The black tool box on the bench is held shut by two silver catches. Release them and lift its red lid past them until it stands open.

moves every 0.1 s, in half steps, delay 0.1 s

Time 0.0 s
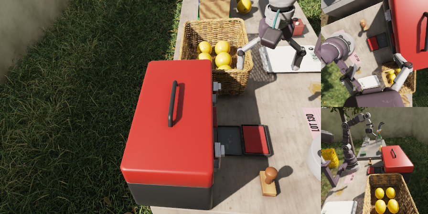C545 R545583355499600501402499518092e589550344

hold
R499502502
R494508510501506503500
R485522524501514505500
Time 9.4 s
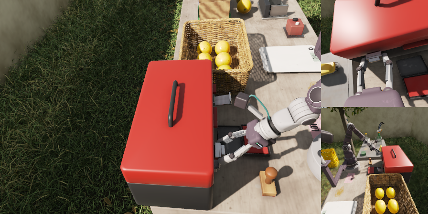C545 R522624335429570509513500599040e581553341

R524516496498500492500
R529520494499500490500
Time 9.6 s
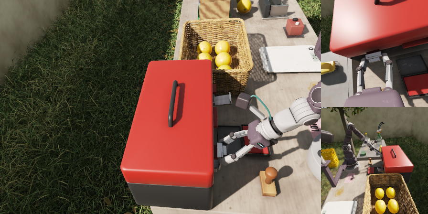C545 R523624335430571509513500599040e581553341

R531528495500500488500
R531536495499500490500
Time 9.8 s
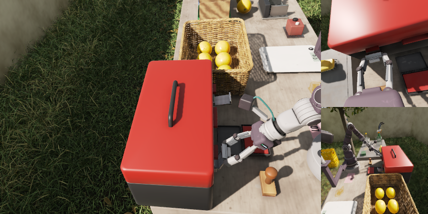C545 R525625334431572509513500599040e582553341

R526542495499500490500
R518542497e466518505
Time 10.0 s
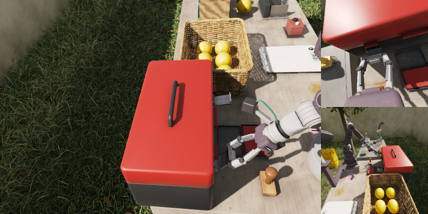C545 R528629334434574509513500599040e581553340

R511534497
R507524497499500497540
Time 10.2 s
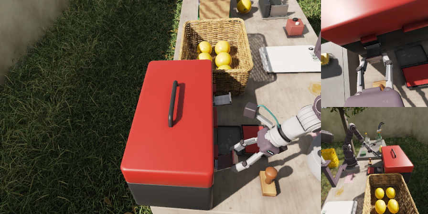C545 R530632334435576509513500599040e578555340

R505518499499498497540
R503510499499498497540
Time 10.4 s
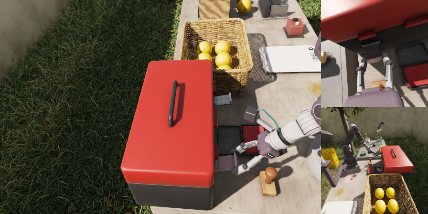C545 R530635334436576509513500599040e575556341

R501486503498500499540
R497456510500500500540
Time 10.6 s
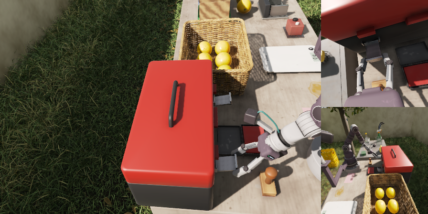C545 R531636333436576508512500599045e574557341

R493432535501500503539
R491426565501500505500
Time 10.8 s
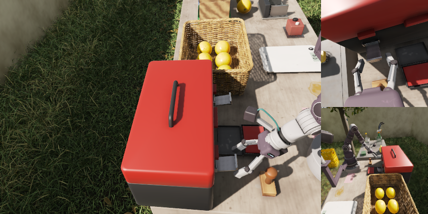C545 R531634334436577508513500599057e577555341

R488438596501500510500
R488458612501500510500
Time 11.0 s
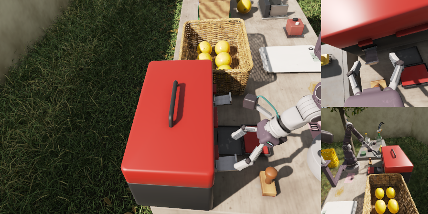C545 R530627338435576508513500599078e585551342

R489474610501500510500
R491486595502500508500
